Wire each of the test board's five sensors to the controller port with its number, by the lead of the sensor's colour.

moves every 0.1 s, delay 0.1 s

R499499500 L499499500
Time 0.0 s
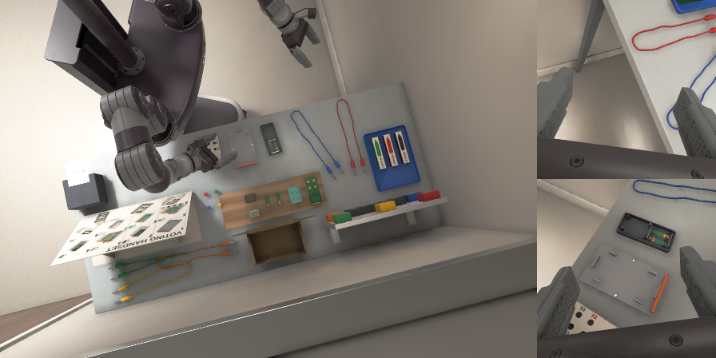C585 R465806304563563545571478433094e430701273 L540807384562569461469476408094e474705407

R499497501 L499497500
R499492501e500492500 L499491501e500492500
R499484500e500485500 L500483501e500484500
R499477500e500478501 L500477501e499478500
R500474501e499474503 L499474500e498476500
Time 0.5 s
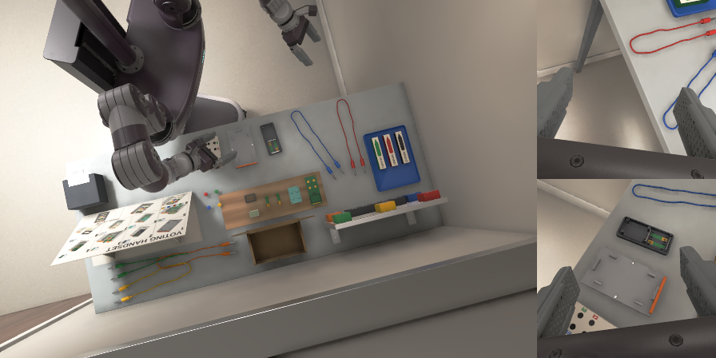C585 R465800304563563545571478433094e429694273 L540801384562569461469476408094e473699407

R500474501e500475501 L499475500e499476500
R499475500e500476500 L499475500e500476500
R499477500e499477499 L499477501e500477500
R499478500e500479499 L499478501e501478500
R499478501e500479499 L499478500e501479500
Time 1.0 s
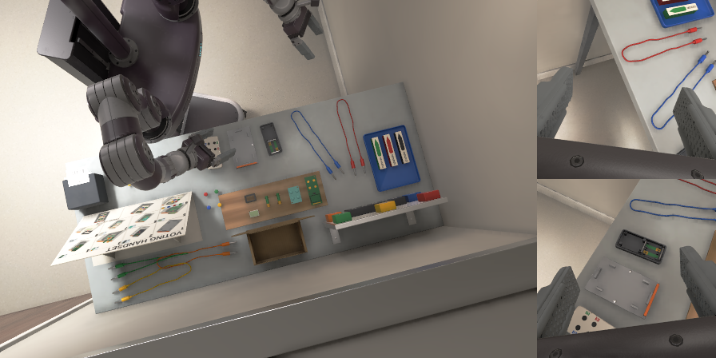C585 R465787304563563545571478433094e429681274 L540788384562569462469476408094e473687407

R499479501e501480499 L500479500e501479500
R500483501e502484497 L500483501e502483500
R500490500e502491496 L499490501e503490500
hold
hold
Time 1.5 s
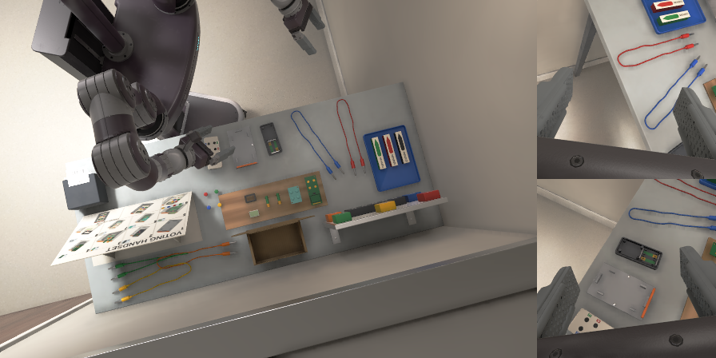C585 R465780304563563546571478433094e430675273 L540781384562569461469476408094e474679407

R499499501
hold
hold
L499499500499499500500
L498501497497497502500
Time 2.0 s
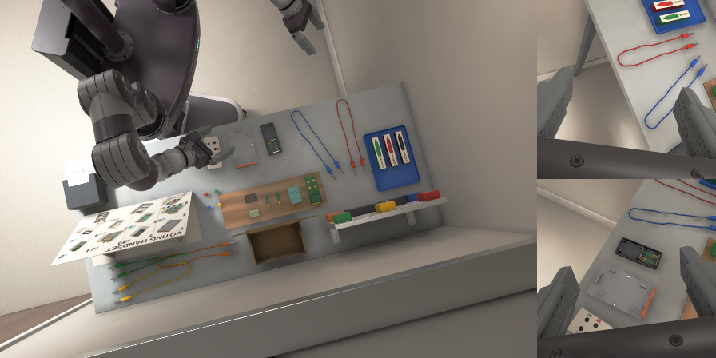C585 R465780305563563545571478433094e430675273 L540781384562569461469476408094e474679407

L496503494494494505500
L495506490489489508500
L492509486485485511500
L490511483481480514500e509504490
Re501500499 L487514481478476517500e513503487
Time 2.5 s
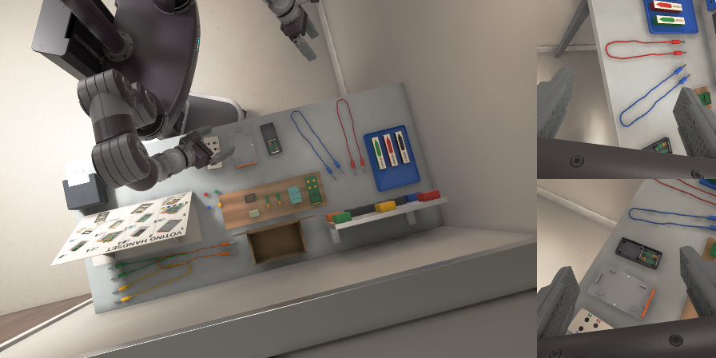C585 R465780305563563545571478433094e430675272 L537785378559570460497453412094e476681403

L484516479476472520500
L481519479475467522500
L478521480474464524500
L475522482474461525500
L473523485474458525500
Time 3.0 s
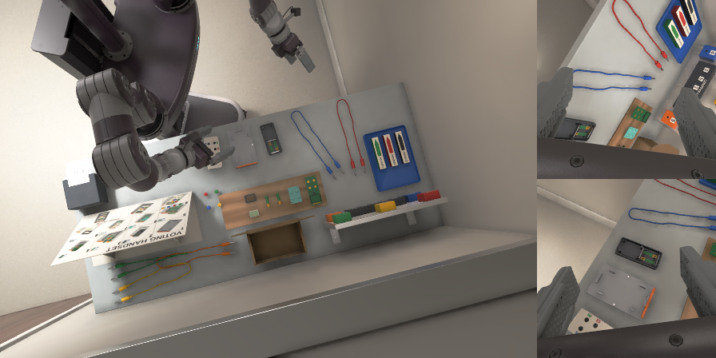C585 R465780304563563545571478433094e430675272 L527796367553576462565435461094e481685393

L471524489476455524500
L469525493478453524500
L468524498480453522500
L469522503482453519500
L469520508484453516500
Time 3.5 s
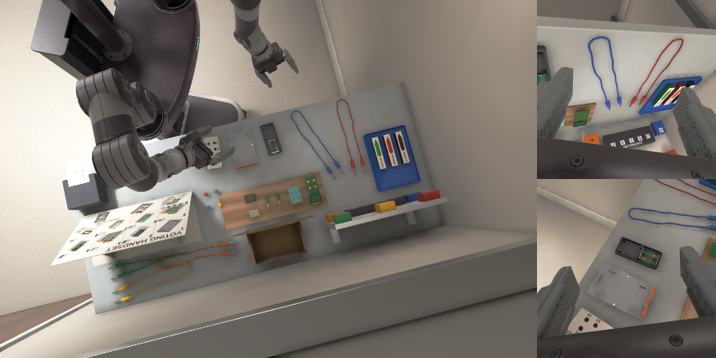C585 R465780304563563545571478433094e430675272 L513808363549583474583465543094e480690382

L471518511487454512500
L473515515489457509500
L476512516491460506500
L478509517492464503500
L481506517494468501500
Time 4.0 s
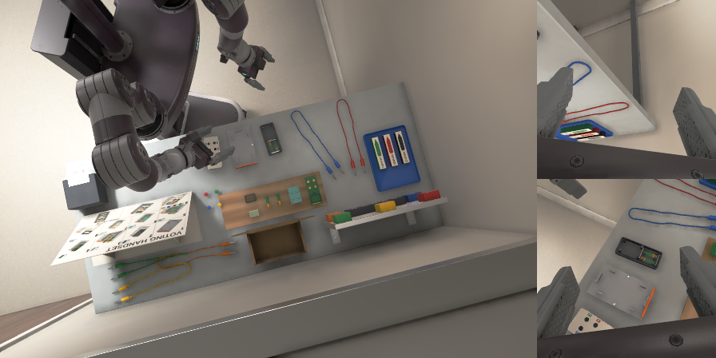C585 R465780304563563546571478433094e430675272 L499816370547588494527492596094e475696372

L485504517495473500500
L489502514496478499500
L492501511497484498500
L494500508499489498500
L497500505499494499500
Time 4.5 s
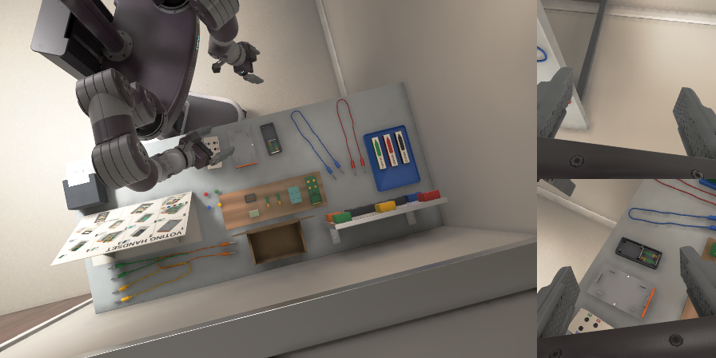C585 R465780304563563546571478433094e430675272 L492818377548587508484500599094e470699366

Le540515455
L500500501500500500500
hold
L499499501
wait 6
L500499502
hold
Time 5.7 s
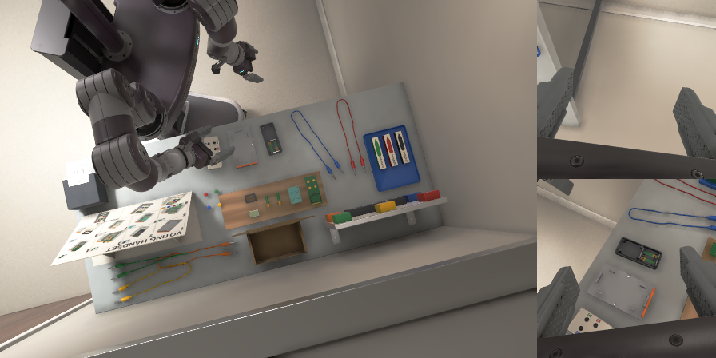C585 R465780304563563546571478433094e430675272 L492818378548587509482500598094e469699366

hold
hold
B501501497
B504505491
B507509482
B510514473
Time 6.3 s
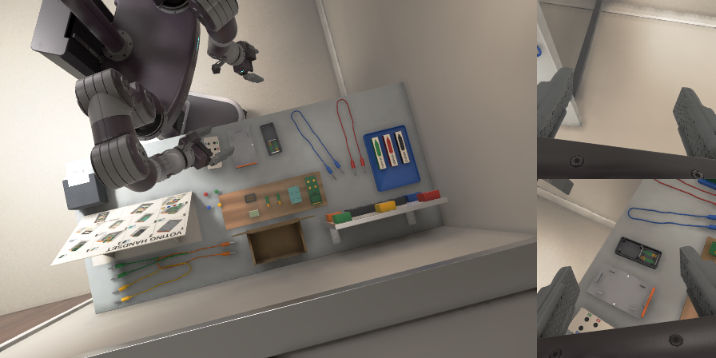C585 R465780304563563545570478432094e430675273 L492818377549587508483500599094e470699366

B514518465
B517522457
B520525450
B523529443
B526532437
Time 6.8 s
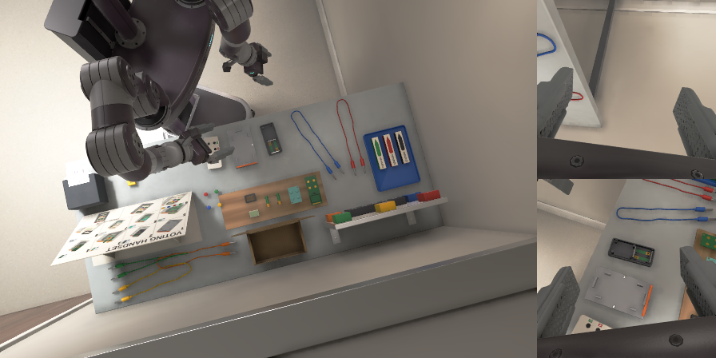C585 R466780305570563534558478422094e426675281 L505818373549587500499500600094e483699365

B528534431
L501500501 B530536427
B532538423
B533539420
B534540417
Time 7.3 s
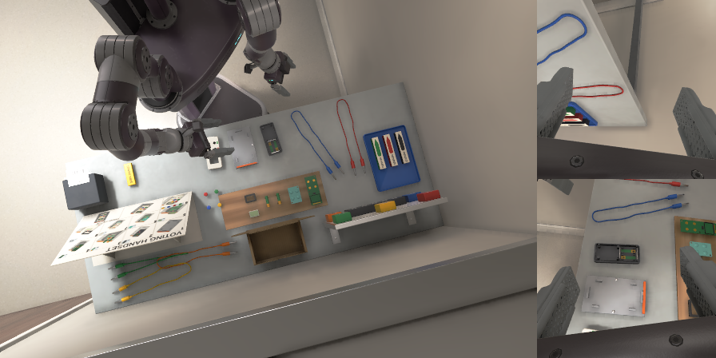C585 R469780306576563514535478409094e424675293 L525818361548587487526500597094e502699359

B535541416
B535541416
B534540417
B533540419
B532539422
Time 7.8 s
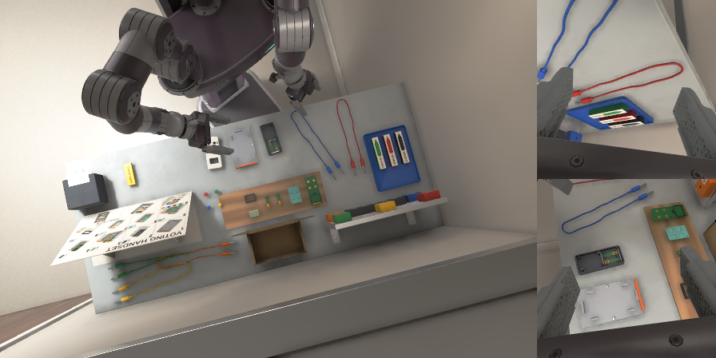C585 R473780306577563490506478403094e425675308 L542818342541587473554500584094e520699347

B531537425
B530535429
B527532434
B524529440
B521527447
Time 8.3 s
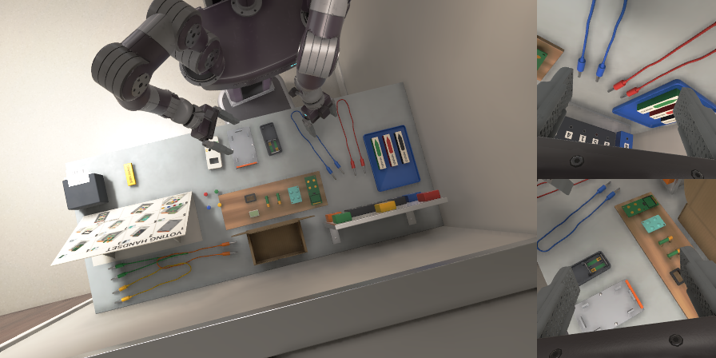C585 R476780305572563470480478405094e430675319 L552818321533587463574500567094e531699332

B519524454
B515519461
B512515469
B508511478
B505507487
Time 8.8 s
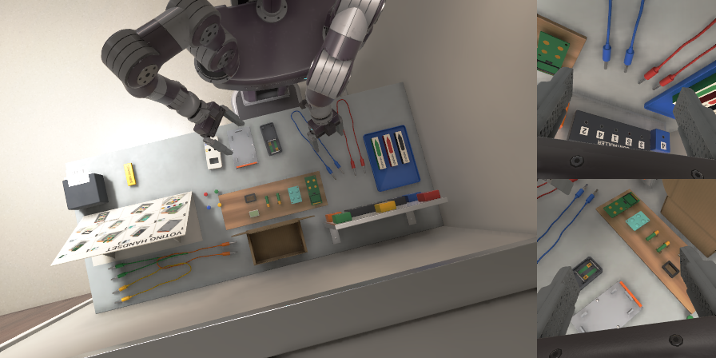C585 R477780304566563460466478409094e434675324 L555818308527587459584500555094e535699324

hold
hold
hold
hold
hold
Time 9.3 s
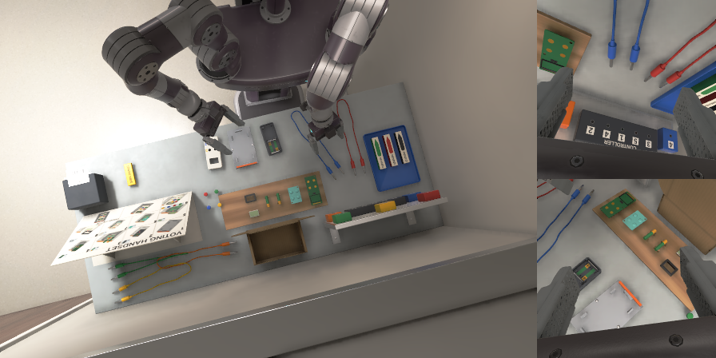C585 R476780305566563459465478409094e434675325 L555818308527587458584500554094e536699323

hold
L508515496498499499460
L515530492496497498460
L518533491496497498460
L517527491497498498472
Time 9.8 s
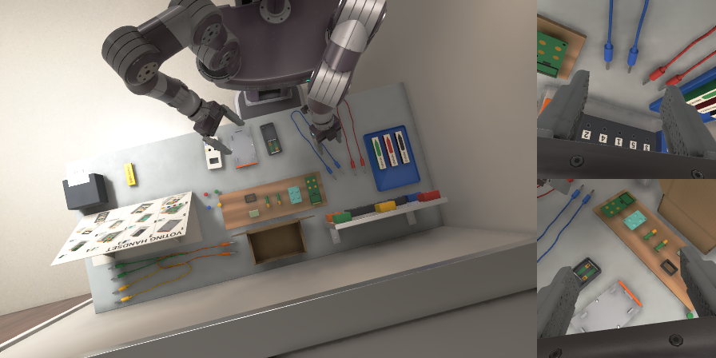C585 R477780305566563459465478409094e434675325 L557824306529586457583500555054e537707321

L511516495
hold
L501500501
hold
hold
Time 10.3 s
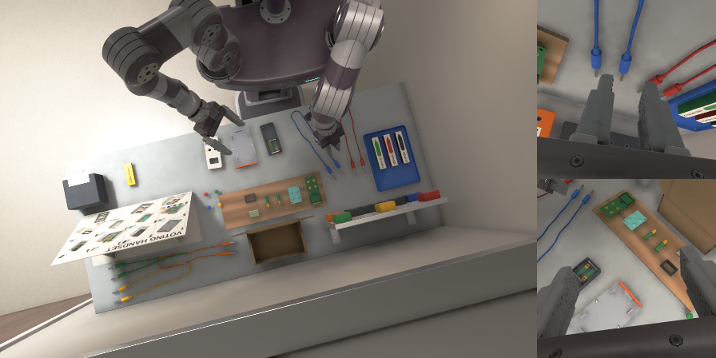C585 R477780304566563459465478409094e434675325 L562832303531584455582500557026e540716318

hold
L507512492500499500500
L513525483
L515530480
L513528482
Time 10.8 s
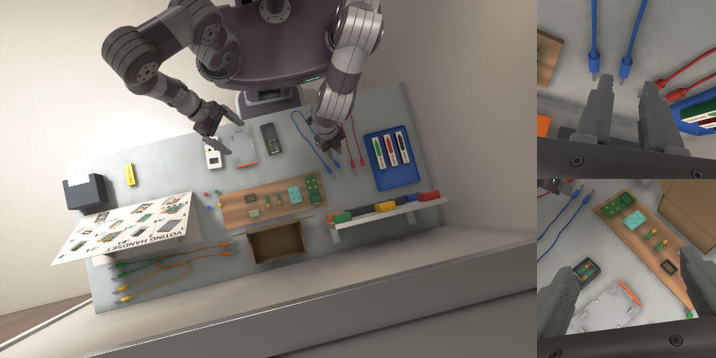C585 R476780305566563459465478409094e434675325 L565839298532584456582500558026e546724314

L509521488
L505514494
L502507499
hold
hold
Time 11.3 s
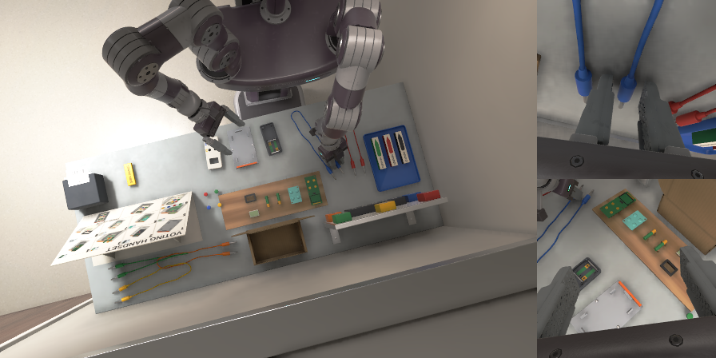C585 R477780304566563459465478409094e434675325 L568848293531584456582500558026e549731312

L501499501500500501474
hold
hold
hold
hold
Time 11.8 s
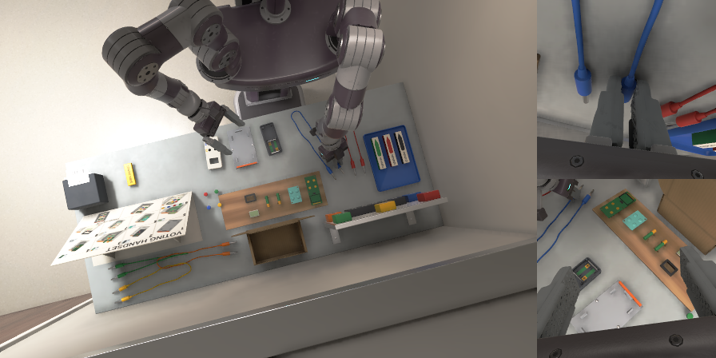C585 R477780304566563459465478409094e434675325 L568848293531584456582500558012e550730312

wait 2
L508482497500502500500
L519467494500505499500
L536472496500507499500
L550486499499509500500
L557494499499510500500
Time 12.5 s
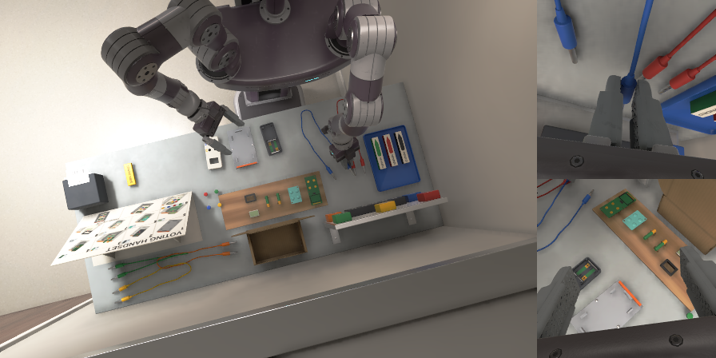C585 R476780304566563459465478409094e434675325 L582838291526584453587500549014e568720313

L558497500500510499500
L557496501500509499500
L556496501500509499500
L555496501500510499500
L553496500500509500500
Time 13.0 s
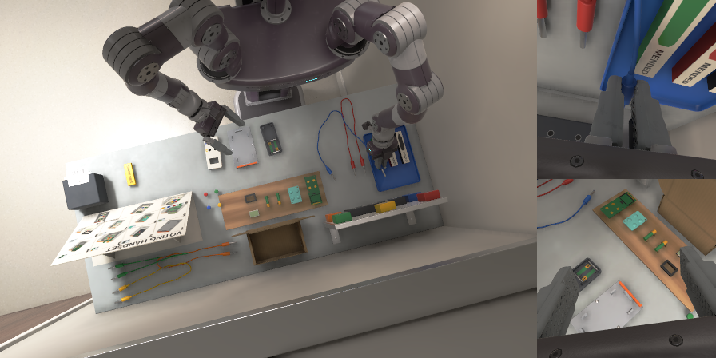C585 R477780304566563459465478409094e434675325 L612836290517584448595500532012e599719325

L545497494500507500500
L535498489500505499500
L519498491500503499500
hold
hold
